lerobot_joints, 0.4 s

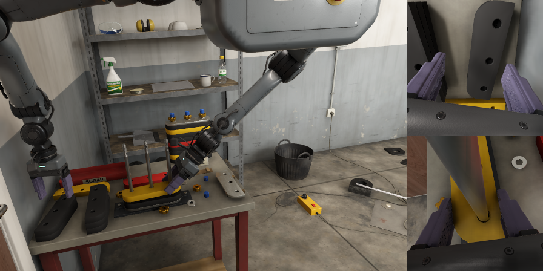R joints 48 -8 -122 59 -4 -2 -121, 295 251 69, -1 74 -68, 100 2 0, 58. L joints 56 81 -109 83 -37 1 79, 276 599 117, 0 -1 -100, 25 97 -1, 76. Torso joints 641. Base. Camera -571 305 573, 91 -20 -36, -24 -97 -5
{"right_j1.pos": 47.9, "right_j2.pos": -7.8, "right_j3.pos": -122.3, "right_j4.pos": 59.3, "right_j5.pos": -4.2, "right_j6.pos": -2.2, "right_j7.pos": -121.4, "right_grip.pos": 61, "left_j1.pos": 56.3, "left_j2.pos": 80.9, "left_j3.pos": -109.4, "left_j4.pos": 82.9, "left_j5.pos": -37.0, "left_j6.pos": 1.0, "left_j7.pos": 79.0, "left_grip.pos": 81, "t1.pos": 641.1, "forward.pos": 0.0, "left.pos": 0.0, "turn_left.pos": 0.0}

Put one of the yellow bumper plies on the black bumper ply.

{"right_j1.pos": 47.2, "right_j2.pos": -8.0, "right_j3.pos": -122.5, "right_j4.pos": 57.9, "right_j5.pos": -3.6, "right_j6.pos": -1.0, "right_j7.pos": -121.7, "right_grip.pos": 81, "left_j1.pos": 54.4, "left_j2.pos": 79.2, "left_j3.pos": -109.4, "left_j4.pos": 78.5, "left_j5.pos": -35.2, "left_j6.pos": 3.5, "left_j7.pos": 81.9, "left_grip.pos": 81, "t1.pos": 641.2, "forward.pos": 0.0, "left.pos": 0.0, "turn_left.pos": 0.0}
